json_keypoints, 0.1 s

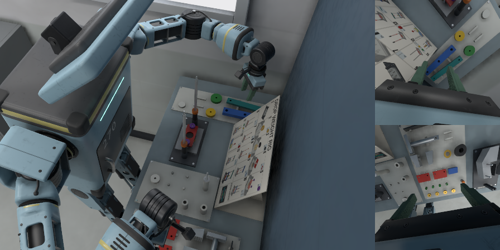R 320 -260 254, 0 0 -100, 0 -100 0, 110. L 473 389 212, -11 -7 -99, -53 85 0, 48. Base. Camera 455 -504 1182, -15 56 -81, 97 26 1
{"right": {"points": [320.2, -259.9, 374.0, 320.2, -194.8, 254.0, 320.1, -324.8, 253.9]}, "left": {"points": [486.0, 397.9, 331.4, 455.1, 418.1, 212.3, 491.2, 360.8, 212.5]}, "base": [0.0, 0.0, 0.000]}

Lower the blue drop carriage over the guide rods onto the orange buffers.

{"right": {"points": [320.2, -259.9, 374.0, 320.2, -194.8, 254.1, 320.0, -324.8, 254.0]}, "left": {"points": [479.7, 408.8, 282.3, 456.5, 435.6, 162.8, 482.6, 373.1, 162.9]}, "base": [0.1, 0.1, 0.000]}
